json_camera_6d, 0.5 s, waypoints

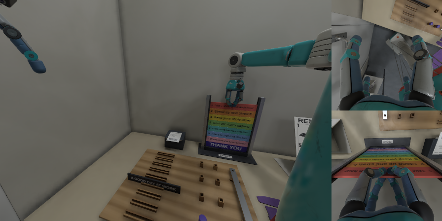R 351 -32 611, 2 96 29, -45 -25 86, 6, tips 0 -10 123, 11 0 122, 0 9 123, -9 0 123. L -250 -54 130, 0 96 30, 70 -21 69, 126, tips 0 73 123, 73 0 123, 0 -73 123, -73 0 123. Base. Head -46 17. Camera 453, 0 -95 -30
{"right": {"position": [0.351, -0.032, 0.611], "rotation": [-0.893, 0.146, -0.426, -0.450, -0.253, 0.856], "gripper": 0.006, "thumb": [0.000, -0.010, 0.123], "index": [0.011, 0.000, 0.122], "middle": [0.000, 0.009, 0.123], "ring": [-0.009, 0.000, 0.123]}, "left": {"position": [-0.250, -0.054, 0.130], "rotation": [-0.718, -0.206, 0.665, 0.696, -0.213, 0.685], "gripper": 0.126, "thumb": [0.000, 0.073, 0.123], "index": [0.073, 0.000, 0.123], "middle": [0.000, -0.073, 0.123], "ring": [-0.073, 0.000, 0.123]}, "base": [0.000, 0.000, 0.000], "head": [-0.800, 0.302]}

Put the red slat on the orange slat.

{"right": {"position": [0.351, -0.037, 0.610], "rotation": [-0.893, 0.144, -0.426, -0.450, -0.251, 0.857], "gripper": 0.013, "thumb": [0.000, -0.014, 0.122], "index": [0.015, 0.000, 0.122], "middle": [0.000, 0.013, 0.123], "ring": [-0.014, 0.000, 0.122]}, "left": {"position": [-0.250, -0.054, 0.131], "rotation": [-0.718, -0.206, 0.665, 0.696, -0.213, 0.685], "gripper": 0.126, "thumb": [0.000, 0.073, 0.123], "index": [0.073, 0.000, 0.123], "middle": [0.000, -0.073, 0.123], "ring": [-0.073, 0.000, 0.123]}, "base": [0.000, 0.000, 0.000], "head": [-0.800, 0.302]}
